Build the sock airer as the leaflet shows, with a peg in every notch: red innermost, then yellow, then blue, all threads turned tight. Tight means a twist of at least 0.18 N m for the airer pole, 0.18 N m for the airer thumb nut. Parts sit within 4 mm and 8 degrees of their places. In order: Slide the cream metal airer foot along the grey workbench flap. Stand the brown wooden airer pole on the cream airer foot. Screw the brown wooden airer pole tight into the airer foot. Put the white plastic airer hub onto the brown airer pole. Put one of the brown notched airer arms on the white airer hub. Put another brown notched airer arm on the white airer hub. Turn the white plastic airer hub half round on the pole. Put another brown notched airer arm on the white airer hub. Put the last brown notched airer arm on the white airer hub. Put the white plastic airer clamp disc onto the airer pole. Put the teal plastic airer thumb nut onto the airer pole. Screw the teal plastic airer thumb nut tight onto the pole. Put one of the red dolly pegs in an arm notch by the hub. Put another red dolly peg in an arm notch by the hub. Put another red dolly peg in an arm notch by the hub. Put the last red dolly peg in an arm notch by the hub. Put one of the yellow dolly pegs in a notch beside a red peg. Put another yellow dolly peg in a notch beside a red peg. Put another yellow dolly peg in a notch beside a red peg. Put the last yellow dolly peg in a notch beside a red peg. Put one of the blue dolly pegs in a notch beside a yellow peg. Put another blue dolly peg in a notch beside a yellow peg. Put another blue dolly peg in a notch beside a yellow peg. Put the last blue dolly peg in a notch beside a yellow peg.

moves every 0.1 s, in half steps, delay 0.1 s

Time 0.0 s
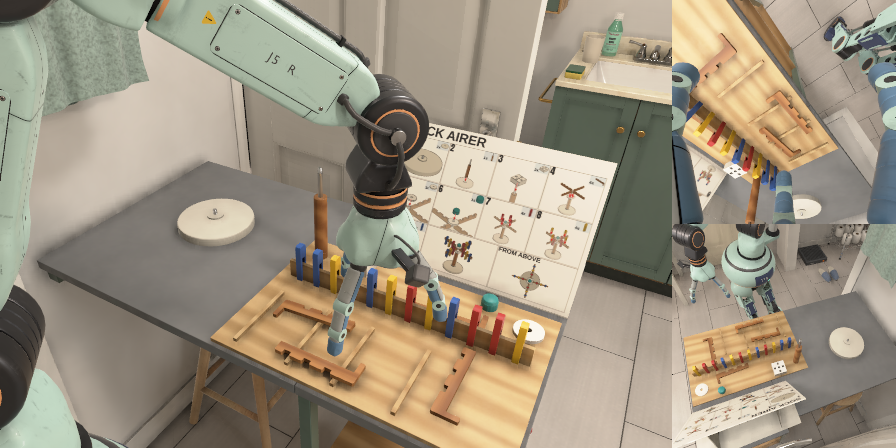C534 R512619378500600500401500511142t500418647i571541647m429541647e437515360

hold
R499494502
R501480503e501478498
R501468503e504462498
R501470505e506460497
R500490500e505480499
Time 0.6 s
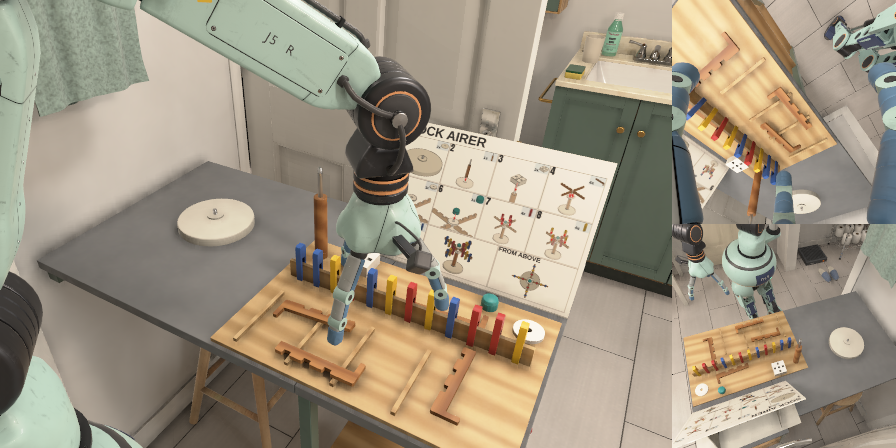C534 R512614379501600501401500511142t500418647i571541647m429541647e437511360

hold
hold
hold
hold
hold
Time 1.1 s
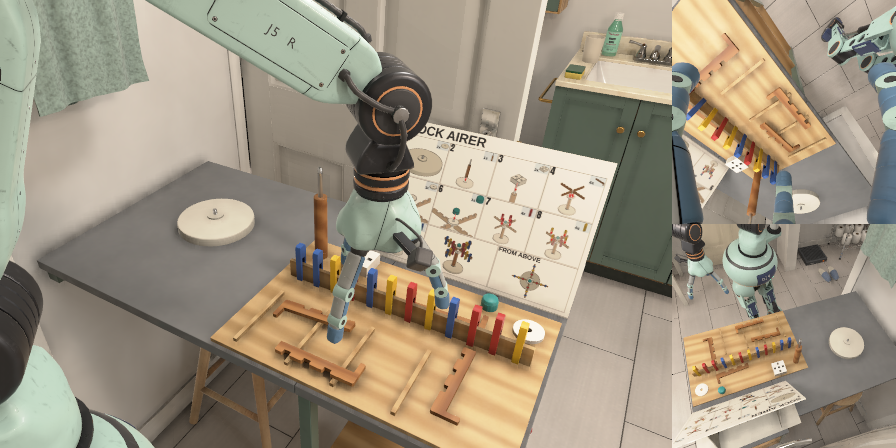C534 R512613378500600500401500511142t500418647i571541647m429541647e438508360

B503497500
B509490500
B516481500
B522474500
B524472500
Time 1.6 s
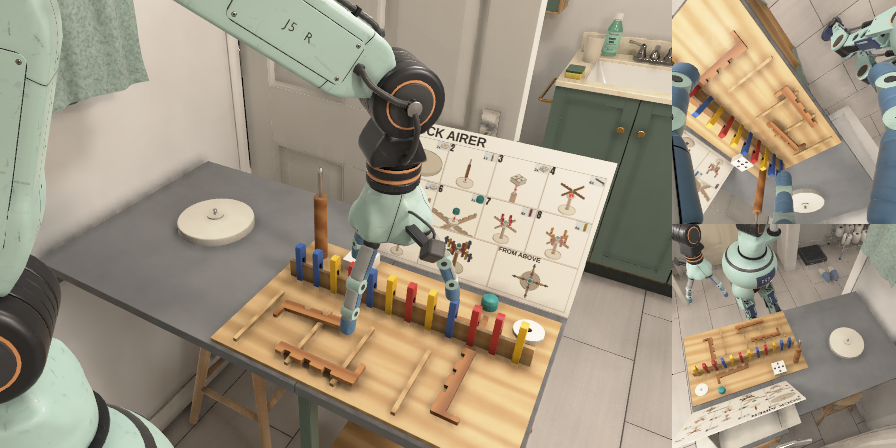C534 R517613382501600500401501511142t500418647i571541647m429541647e442508363

B522475500
B516481500
B508491500
hold
hold
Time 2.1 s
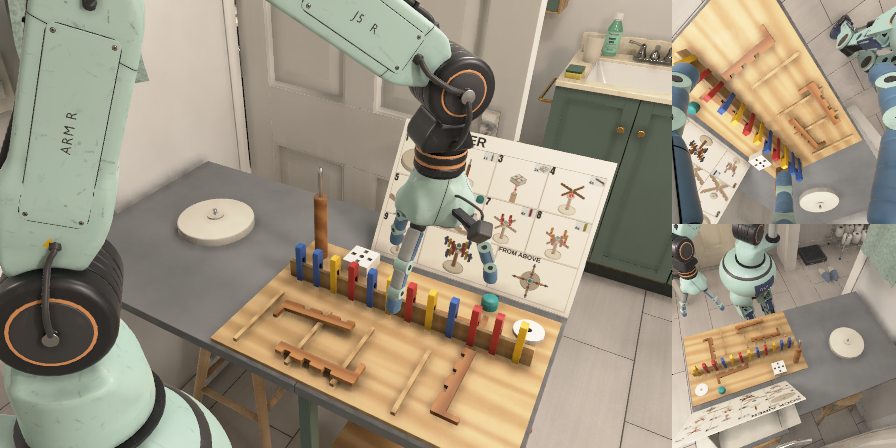C534 R529614390500600500401500511142t500418647i571541647m429541647e455508371

hold
hold
hold
hold
R498500499
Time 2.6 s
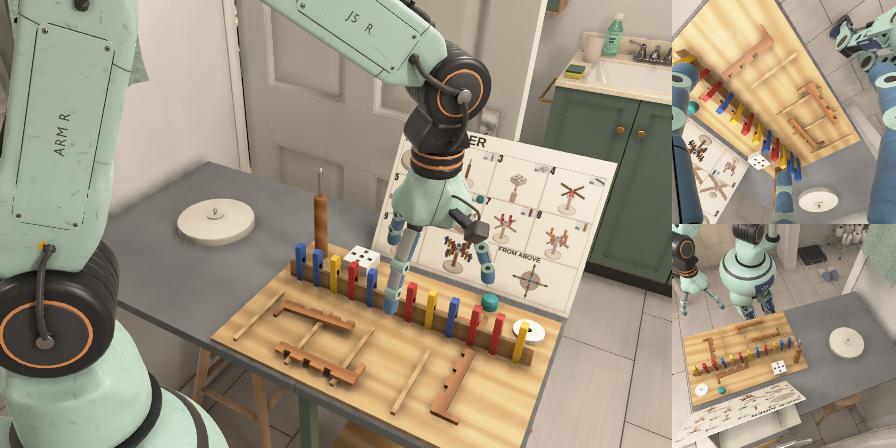C534 R528613390500600500401500511142t500418647i571541647m429541647e454508371

hold
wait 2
Rt500498499i502501499m498501499
Rt500490495i509505495m491505495
Rt500481488i518510489m482510489
Rt500476483i521512484m479512484
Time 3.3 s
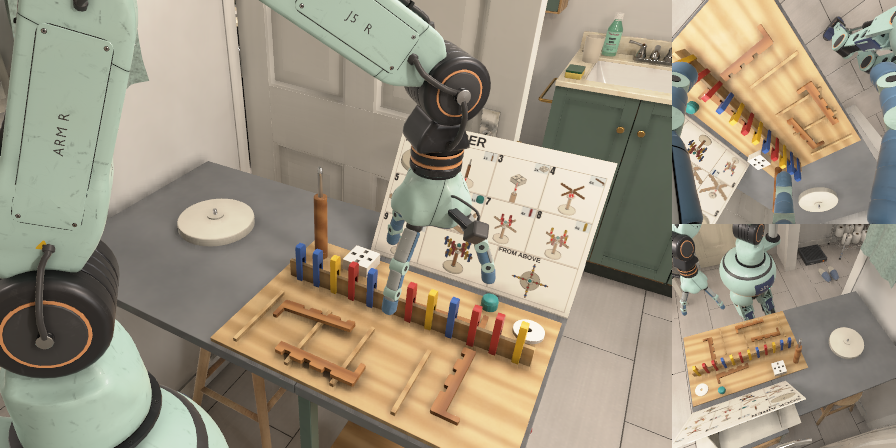C534 R528613390500600500401500511142t500415645i573542646m427542646e454508371

Rt500481485i517510486m483510486
Rt500491491
hold
Rt500500499
hold
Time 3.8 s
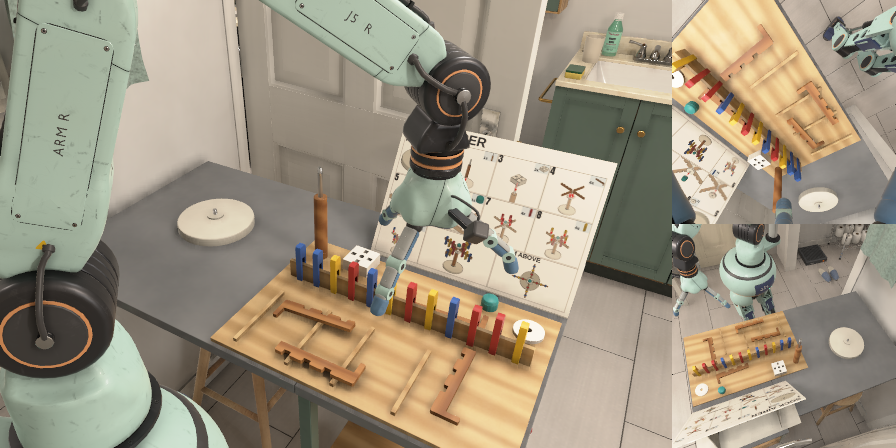C534 R528613390500600500401500511142t500391627i595555629m405555629e454508371

R491498511500502500500
R479494529500504500500
R458506557500508500500
R438528584499512502500
R425544602499512502500
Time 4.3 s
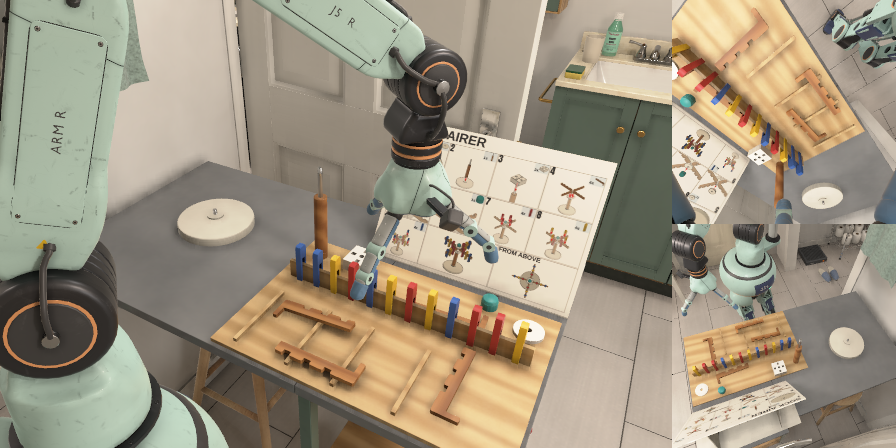C534 R521614399500600500401500516142t500391627i596555629m404555629e451508372

R425546605500512500500
R423548605500514500500
R423548605500516500500
R423546605502514501500
R423548605502514501500
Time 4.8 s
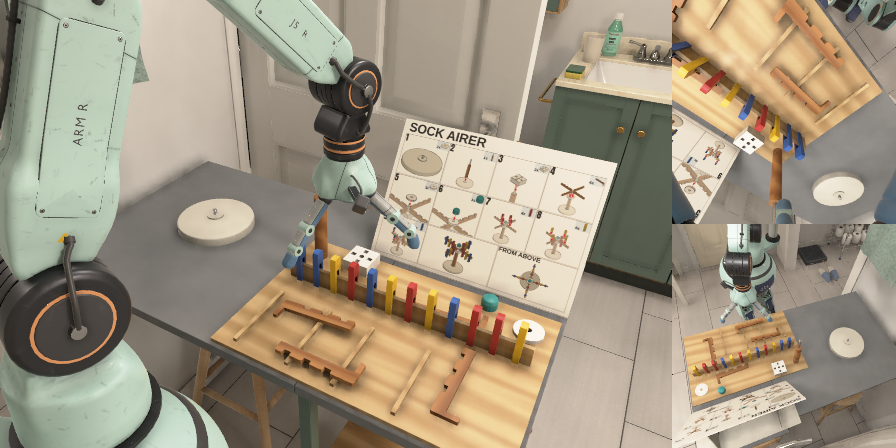C534 R500627427501600498404501529142t500391627i596555629m404555629e449509382

R423548605502514501500
R422548607502514501500
R422546607502514501500
R423546605502514501500
R423546605504514500500
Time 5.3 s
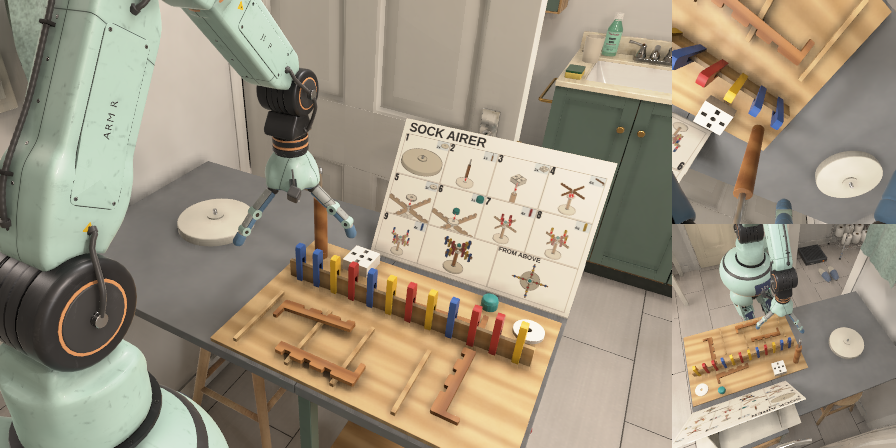C534 R478640455500600497409501541142t500391627i596555629m404555629e448516399

R425546605504514500500
R423548605502514501500
R423548605502514501500
R423548605504514500500
R423548605504514500500
